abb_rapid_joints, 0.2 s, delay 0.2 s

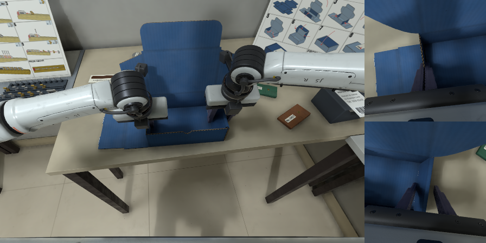R joints 85 34 -100 102 -110 73 67, 501 -122 826, 25 3 -97, 10 -100 0, 51. L joints 63 31 -79 110 -134 91 80, 483 107 818, 37 3 -93, 9 -100 0, 3. Torso joints 337. Base. Head 0 54. Camera 142 0 1297, 59 0 -81, 0 -100 0
T_ROB_R: MoveAbsJ [85.3,33.9,-99.7,102.4,-109.9,72.7,67.3], vmax, fine, tool0;
T_ROB_R: g_MoveTo 50.8;
T_ROB_L: MoveAbsJ [63.3,31.0,-78.7,110.1,-133.7,91.2,80.0], vmax, fine, tool0;
T_ROB_L: g_MoveTo 2.5;
Set_torso [337.4];
Set_base [0.0,0.0,0.0];
Set_head [-0.1,53.9];

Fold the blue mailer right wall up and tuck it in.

T_ROB_R: MoveAbsJ [85.2,33.9,-99.7,102.5,-110.0,72.6,67.3], vmax, fine, tool0;
T_ROB_R: g_MoveTo 10.8;
T_ROB_L: MoveAbsJ [63.0,30.7,-79.2,109.5,-134.1,91.1,80.1], vmax, fine, tool0;
T_ROB_L: g_MoveTo 0.0;
Set_base [0.1,0.0,0.0];
